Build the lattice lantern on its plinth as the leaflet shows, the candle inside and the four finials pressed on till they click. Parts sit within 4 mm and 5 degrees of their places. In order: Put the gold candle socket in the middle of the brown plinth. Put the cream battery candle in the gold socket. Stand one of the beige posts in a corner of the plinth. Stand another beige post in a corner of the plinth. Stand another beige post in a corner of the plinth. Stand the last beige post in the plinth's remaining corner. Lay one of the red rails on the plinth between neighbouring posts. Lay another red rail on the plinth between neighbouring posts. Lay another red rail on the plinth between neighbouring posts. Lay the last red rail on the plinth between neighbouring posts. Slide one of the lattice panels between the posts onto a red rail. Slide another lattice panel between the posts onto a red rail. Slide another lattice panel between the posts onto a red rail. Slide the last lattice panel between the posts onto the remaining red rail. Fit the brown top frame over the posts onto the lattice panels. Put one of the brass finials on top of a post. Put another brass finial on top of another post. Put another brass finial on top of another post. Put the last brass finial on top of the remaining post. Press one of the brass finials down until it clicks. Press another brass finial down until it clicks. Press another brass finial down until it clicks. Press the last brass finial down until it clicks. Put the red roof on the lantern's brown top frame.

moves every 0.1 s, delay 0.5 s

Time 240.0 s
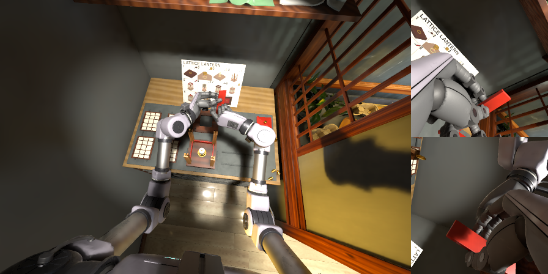C568 R515630338477522595403489479029t515524624i522568625m505568625r488543555l472540550e546646225 L512620341597510520522477405000t514461624i521446625m505446625r489460559l473462554e451646238

R503498488r500499504l500499503 L500501500
R502499494 L500501500
R500499498r500499501l500500501
Rr500500501l500500501
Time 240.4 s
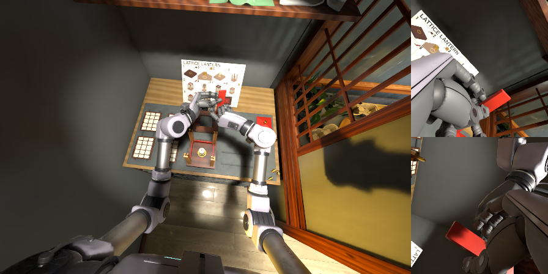C568 R515630336477522595403489479047t515516624i523578625m505577625r488542560l473539554e547647224 L512620341597510520522477405000t514461624i521446625m505446625r488458556l472461552e451646238

R500500500
hold
Lt505472486m500516491r500499500l500499500
B499501497
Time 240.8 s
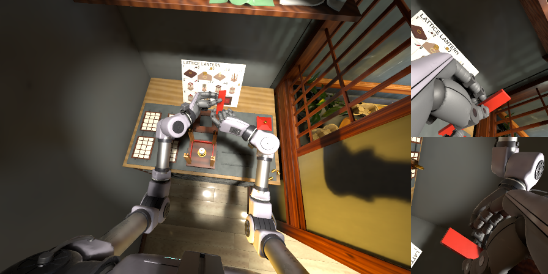C568 R517629331477522595403489479050t515514624i523579625m505579625r489540565l473538559e548648220 L512621341597510520522476405000t514461624i521446625m505446625r488458556l472461551e451646238

B495504489
B490507478
B485511467
B481516456
B477519447
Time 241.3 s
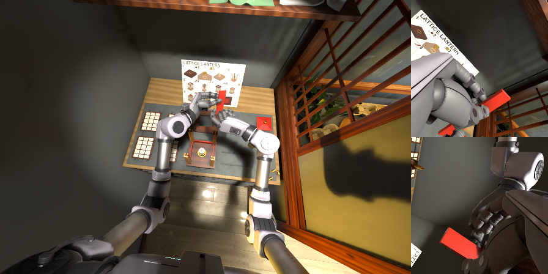C568 R516629331477522595403489479050t515514624i523579625m505579625r489540566l473538560e548648220 L512620341597510520522477405000t514461624i521446625m505446625r488458556l472460551e451646238

B473522438
B470524432
B469526428
B468528424
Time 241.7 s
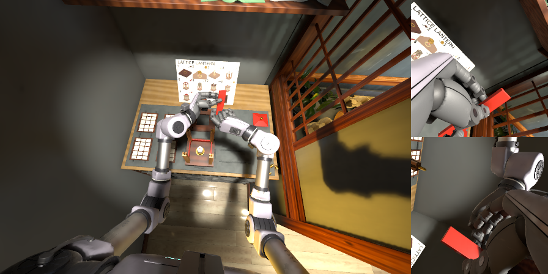C568 R519628329478522595403489480050t515514624i523579625m505579625r489540566l473538560e549647217 L515619339598510520521477405000t515461624i521446625m505447625r488457556l472460551e453645236

B468528424
B467528423
B468527425
B470525430
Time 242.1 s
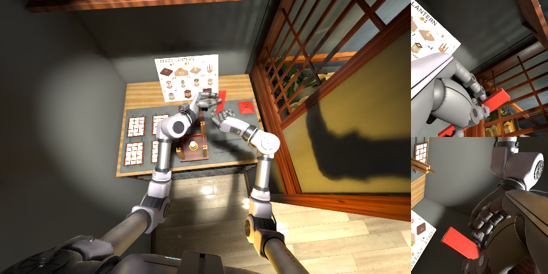C568 R518632329480522596402489482050t515514624i523579625m505579625r489540566l473538560e545651217 L514623339598510517519476405000t515461624i521446625m505447625r488457556l472460551e449649238

B473522438
B476520444
B479517452
B483513462
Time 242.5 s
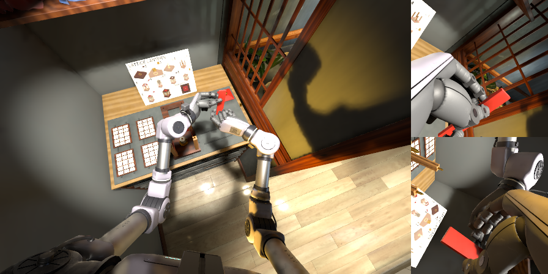C568 R517635334477522595403489479050t515514624i523579625m505579625r489540566l473538560e547654220 L513626345597510520522477405000t515461624i521446625m505447625r488457556l472460551e451652241

B488509473
B493505484
hold
hold
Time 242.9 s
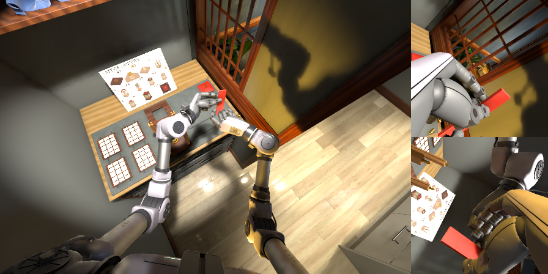C569 R523634328479522595402489481050t515514624i523579625m505579625r489540566l473538560e552653217 L519626339598510518520476405000t515461624i521446625m505447625r488457556l472460551e455651237

L495501502499499494500 B500500500
L487504503498498487500
L476508505495496479500
L469509507492493472500t504473487i499515493
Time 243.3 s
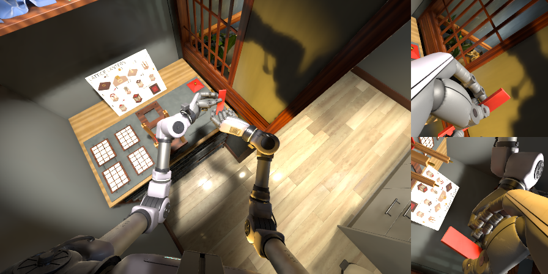C569 R516631324477522595403489479050t515514624i523579625m505579625r489540566l473538560e547650212 L512623334597510520522476405000t515461624i521446625m505447625r488457556l472460551e451649231

L464511507488492466500
L463512506485493464500
L465511506485494464500
L466511506486494464500
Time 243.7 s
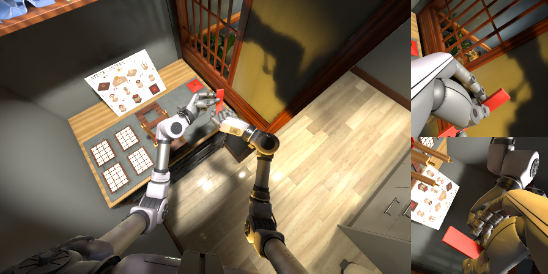C569 R516631324477522595403489479050t515514624i523579625m505579625r489540566l473538560e547650213 L509623335598501521521473406000t515461624i521446625m505447625r488457556l472460551e448649230

L467511505486494463500
L467510504486495462500
L467510504488495462500
L467510504489495462500
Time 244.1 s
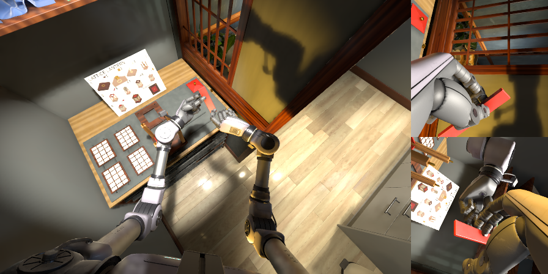C569 R516631324477522595403489479050t515514624i523579625m505579625r489540566l473538560e547650213 L494626339586462534511449415000t515461624i521446625m505447625r488457556l472460551e443651224

L469509504490495462500
L469508505491495461500
L469508505493496460500
L470508504494496461500
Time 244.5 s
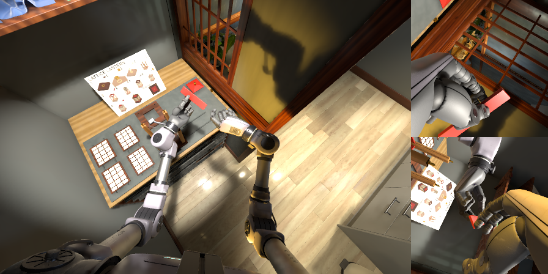C569 R516631324477522595403489479050t515514624i523579625m505579625r489540566l473538560e547650213 L479629341558435549488434426000t515461624i521446625m505447625r488457556l472460551e445652219

L472508503495497460500
L475508502497498460500
L478507501498499461500
L481507500499500460500
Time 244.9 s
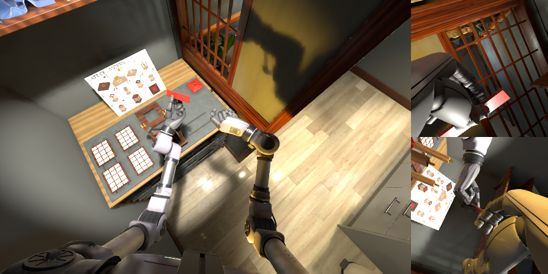C569 R516631324477522595403489479050t515514624i523579625m505579625r489540566l473538560e547650213 L461634344506424565451441436000t515461624i521446625m505447625r488457556l472460551e449652216

L484507498501500460500
L488507496503500461500
L491508495504499460500
L493508494504499461500
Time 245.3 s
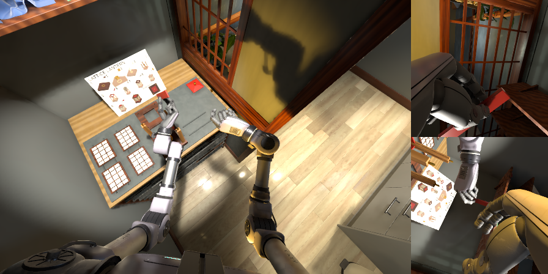C569 R516631324477522595403489479050t515514624i523579625m505579625r489540566l473538560e547650213 L447638346462439570427473437000t515461624i521446625m505447625r488457556l472460551e452651216

L495508494504498461500
L496507494504497462500
L498507494504495461500t503473488
L499507493503494461500
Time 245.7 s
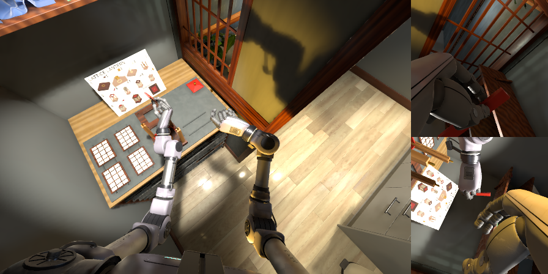C569 R516631324477522595403489479050t515514624i523579625m505579625r489540566l473538560e547650213 L438643345435470570424520438000t515461624i521446625m505447625r488457556l472460551e452651215

L500507493502493461500
L501507492500491462500
L503507491497490464500
L506508489494490464500
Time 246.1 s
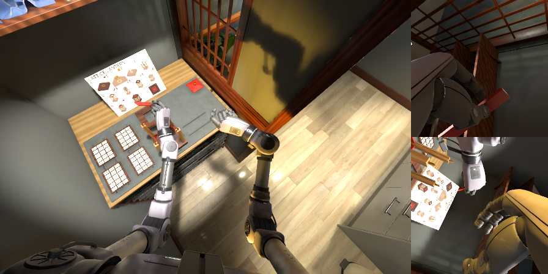C569 R516631324477522595403489479050t515514624i523579625m505579625r489540566l473538560e547650213 L435647343426503567447558438000t515461624i521446625m505447625r488457556l472460551e452651212

L509509486489490464500
L512510484484491466500
L516512480479493469500
L520513476475496471500
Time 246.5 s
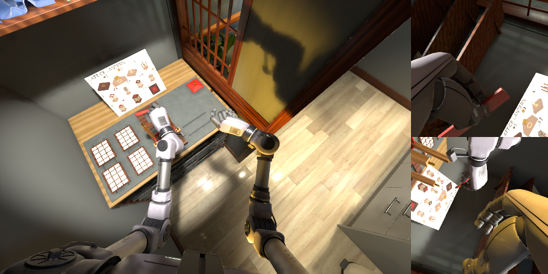C569 R516631324477522595403489479050t515514624i523579625m505579625r489540566l473538560e547650213 L435652339435548559502579438000t515462624i521446625m505447625r488457556l472460551e452651213

L519513476476498477500
L515512479479500483500
L510510486486501489500
L504508493493500495500
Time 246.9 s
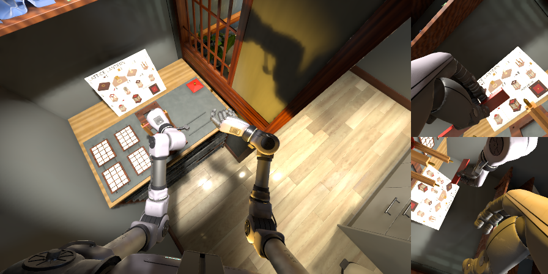C569 R516631324477522595403489479050t515514624i523579625m505579625r489540566l473538560e547650213 L439657333459580544545559433000t515462624i521446625m505447625r488457556l472460551e450651217

L501505497497500498500
hold
hold
hold
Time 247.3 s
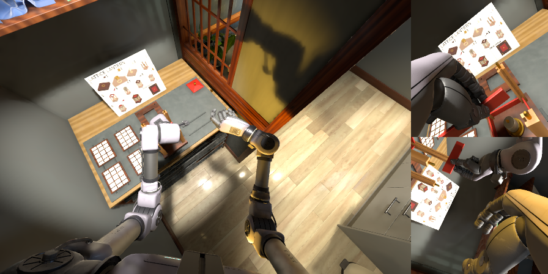C569 R516631324477522595403489479050t515514624i523579625m505579625r489540566l473538560e547650213 L449664321495600508563509423000t515462624i521446625m505447625r488457556l472460551e442651225

L500500501500502500500
L500500500500504500500
L499501500501507500500
L499501500502509500500
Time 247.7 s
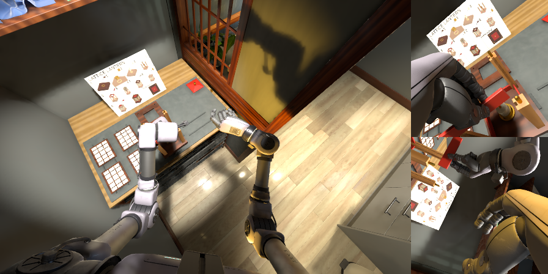C569 R516631324477522595403489479050t515514624i523579625m505579625r489540566l473538560e547650213 L451666318500600501563501422000t515462624i521446625m505447625r488457556l472460551e440651226

L499501499501507500500
L500503499
L501507500500501500500
L500511500
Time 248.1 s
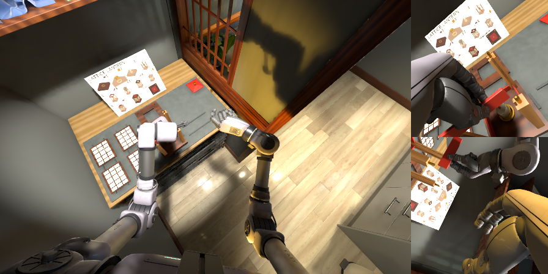C569 R516631324477522595403489479050t515514624i523579625m505579625r489540566l473538560e547650213 L451666318501600501561501421000t515462624i521446625m505447625r488457556l472460551e439651226

L500511500
L500509500
Lt502473488
hold
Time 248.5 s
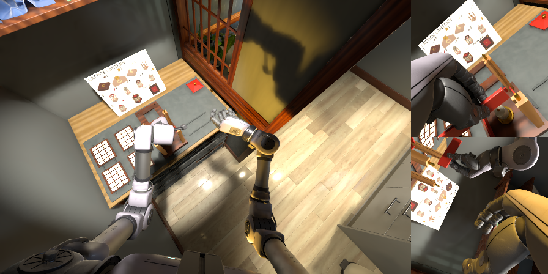C569 R516631324477522595403489479050t515514624i523579625m505579625r489540566l473538560e547650213 L450667318500600503553502415000t515462624i521446625m505447625r488457556l472460551e435651225

hold
L500501499
L500502499501501499500
L500502500
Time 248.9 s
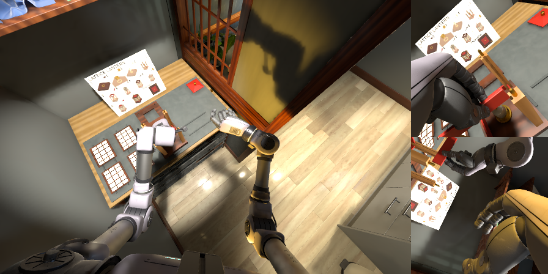C569 R516631324477522595403489479050t515514624i523579625m505579625r489540566l473538560e547650213 L451671318500600503553502415000t515462624i521446625m505447625r488457556l472460551e435651223

L499502500
L500504500
L500505500
L500504500
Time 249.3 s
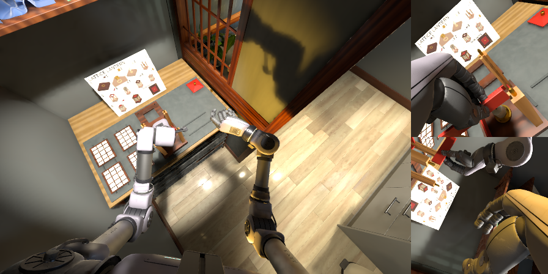C569 R516631324477522595403489479050t515514624i523579625m505579625r489540566l473538560e547650213 L451672318500600503553502415000t515462624i521446625m505447625r488457556l472460551e435651223

L500502500
hold
L500501500
hold
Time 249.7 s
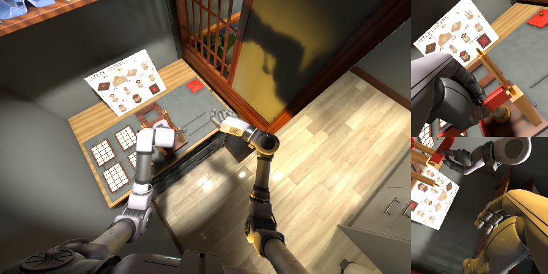C569 R516631324477522595403489479050t515514624i523579625m505579625r489540566l473538560e547650213 L450673318501600504552502415000t515462624i521446625m505447625r488457556l472460551e434651222

hold
L500496500
L500492500
L500488500
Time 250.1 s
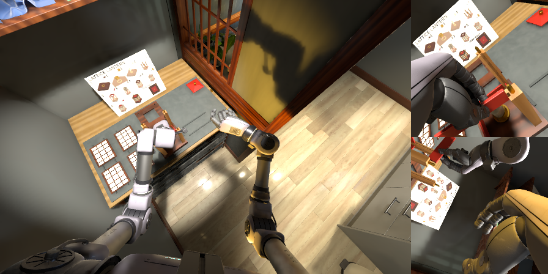C569 R516631324477522595403489479050t515514624i523579625m505579625r489540566l473538560e547650213 L451674318501600503552502415000t515462624i521446625m505448624r488457556l472460551e434651222

L500485500
L500486500
L500490500
hold
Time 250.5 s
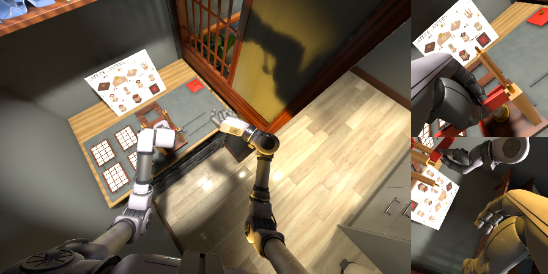C569 R516631324477522595403489479050t515514624i523579625m505579625r489540566l473538560e547650213 L451674318501600504552502415000t515462624i521446625m505448624r488457556l472460551e434651222

hold
hold
L500500501500499501500
L501502501500498501500
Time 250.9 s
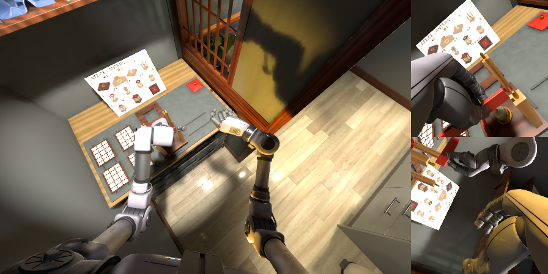C569 R516631324477522595403489479050t515514624i523579625m505579625r489540566l473538560e547650213 L451668318501600504552503415000t514462624i521446625m505448625r488457556l472460551e434651224

L502506501500498501500
L502509501
L501510500
L500509500
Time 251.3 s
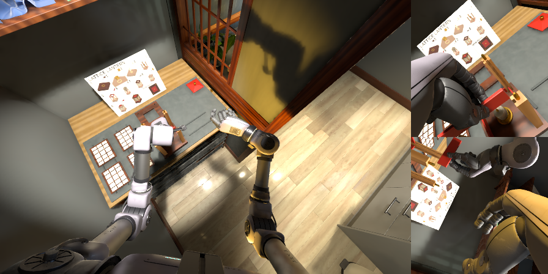C569 R516631324477522595403489479050t515514624i523579625m505579625r489540566l473538560e547650213 L451667318501600504552502415000t514462624i521446625m505448625r488457556l472460551e434651224

hold
L500502500500499500500
hold
hold
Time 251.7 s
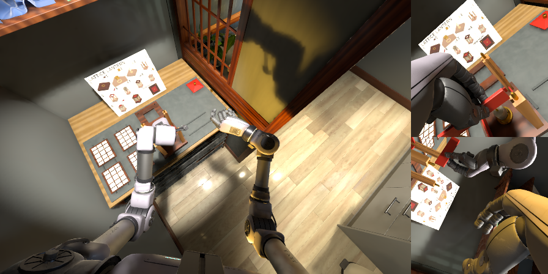C569 R516631324477522595403489479050t515514624i523579625m505579625r489540566l473538560e547650213 L451669319500600504554503416000t514462624i521446625m505448625r488457556l472460551e437651224

hold
hold
L500502499
L500503499500501500500
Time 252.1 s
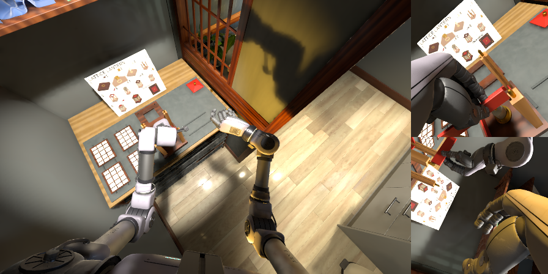C569 R516631324477522595403489479050t515514624i523579625m505579625r489540566l473538560e547650213 L451671319500600504554503416000t514462624i521446625m505448625r488457556l472460551e437651223

L500504500
L500504501
L500504500
hold
L500501500
hold
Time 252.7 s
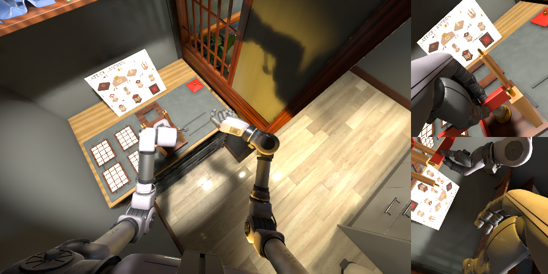C569 R516631324477522595403489479050t515514624i523579625m505579625r489540566l473538560e547650213 L451672318500600504554503416000t514462624i521446625m505448625r488457556l472460551e437651222

hold
hold
L500507500
L500516500
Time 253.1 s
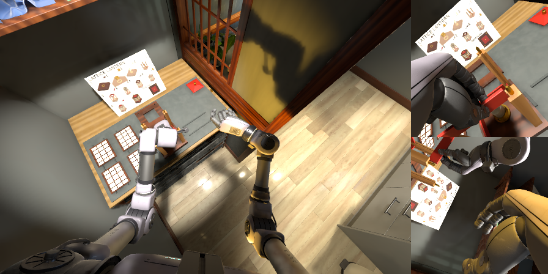C569 R516631324477522595403489479050t515514624i523579625m505579625r489540566l473538560e547650213 L451674318500600504554503416000t514462624i521446625m505448625r488457556l472460551e437651222

L500528500
L500537501
L500544500
L500547500
L500546500
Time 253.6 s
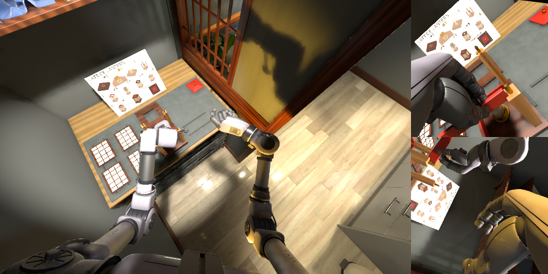C569 R516631324477522595403489479050t515514624i523579625m505579625r489540566l473538560e547650213 L451675319500600504554503416000t514462624i521446625m505448625r488457556l472460551e437652221

L500546500
L500542500
L500537500
L500527500
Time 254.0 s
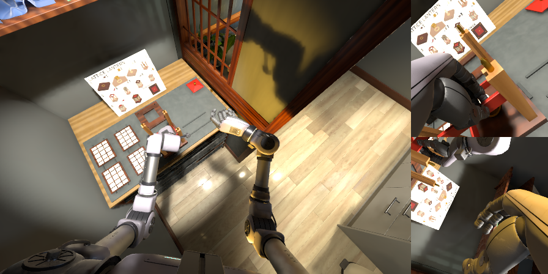C569 R516631324477522595403489479050t515514624i523579625m505579625r489540566l473538560e547650213 L451691319500600503554503416000t514462624i521446625m505448625r488457556l472460551e437652218

L500517500
L500510500
L500505500
hold
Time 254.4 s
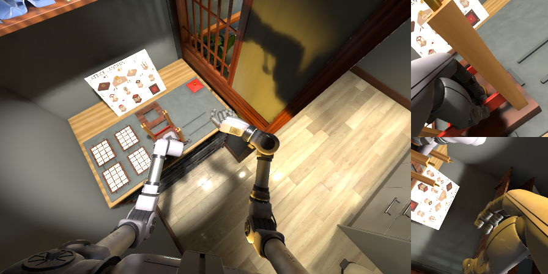C569 R516631324477522595403489479050t515514624i523579625m505579625r489540566l473538560e547650213 L451713319500600503554503416000t514462624i521446625m505448625r488457556l472460551e438652218

L500501500
hold
hold
hold
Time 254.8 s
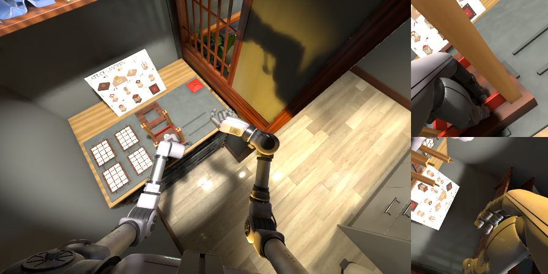C569 R516631324477522595403489479050t515514624i523579625m505579625r489540566l473538560e547650213 L451720319500600504554503416000t514462624i521446625m505448625r488457556l472460551e438652220

Lt501485495i499508497m500507497
L500500500t500501500i500501500m500501500
Li500499500m500499500
hold
L500500499t500500499i500499500m500499500
L500496500i500499500m500499500
L500484501500499500500t500504500i500495500m500495500
L499468501t500508500i501491500m500490500r500502505l500502504
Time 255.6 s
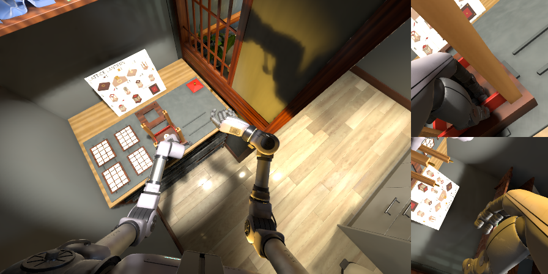C569 R516631324477522595403489479050t515514624i523579625m505579625r489540566l473538560e547650213 L451720319500600504554503416002t514463624i521446625m505447625r488457556l472460551e438652220

L499451501t501510500i501488500m500488500r500503506l501503505
L500439501t501509500i501490500m500489500r500502507l501502506
L501433501t500505500r500501505l500501504
L499434500500499500500r500500504l500500503
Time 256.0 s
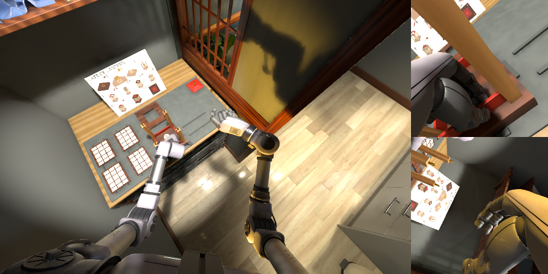C569 R516631324477522595403489479050t515514624i523579625m505579625r489540566l473538560e547650213 L451720319500600504554503416005t514465624i521445625m505446625r488457556l472460551e438652219

L493445500503494500500
L486458500507488500500
L475477500512481499500
L465492500518474499500
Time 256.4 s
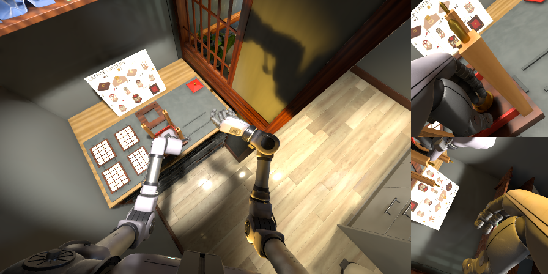C569 R516631324477522595403489479050t515514624i523579625m505579625r489540566l473538560e547650213 L451703319500600504555503416024t515473624i522434625m505435625r489460561l473462555e437652218

L461502499523471498500
L460505499528471498500
L459507498530475498500
L457510497533479499500
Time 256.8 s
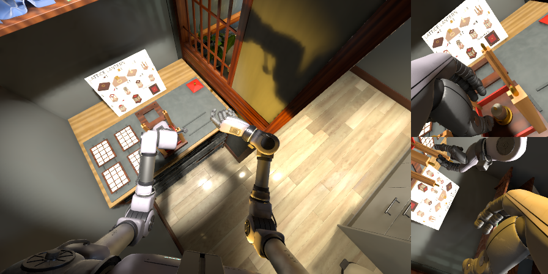C569 R516631324477522595403489479050t515514624i523579625m505579625r489540566l473538560e547650213 L449677319500600508560507420032t515477624i523430625m505430625r489460566l473462559e436652220

L457514495535486501500
L459517494535493504500
L462521493532503509500
L466524493525513515500
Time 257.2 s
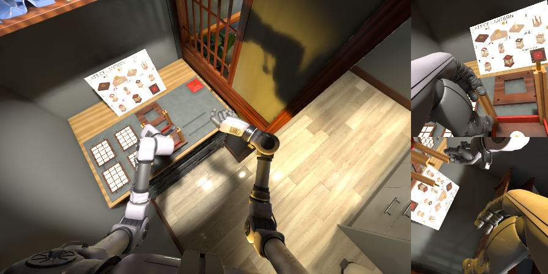C569 R516631324477522595403489479050t515514624i523579625m505579625r489540566l473538560e547650213 L434673320495593536585523453032t515477624i523430625m505430625r489460566l473462559e431652212

L472526493514522520500
L478525495504526525500
L482523497496525527500
L485521497491523529500
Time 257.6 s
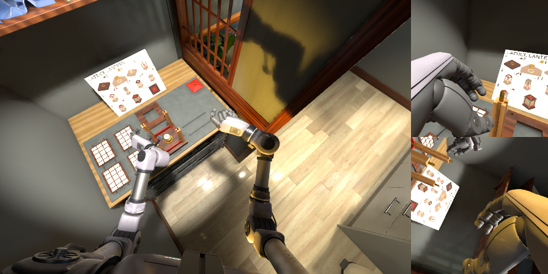C569 R516631324477522595403489479050t515514624i523579625m505579625r489540566l473538560e547650213 L412677320480560577593536496032t515477624i523430625m505430625r489460566l473462559e425651201

L485520497488523530500
L486518498487522530500
L486517499486521530500
L488517499486521529500
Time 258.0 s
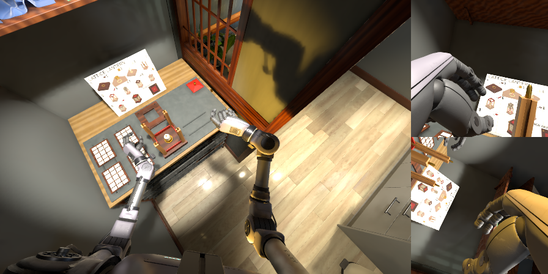C569 R516631324477522595403489479050t515514624i523579625m505579625r489540566l473538560e547650213 L401685318491536593580559485032t515477624i523430625m505430625r489460566l473462559e418649196

L488518499484521529500
L487519500483521529500
L487518500483520527500
L487520499481518526500
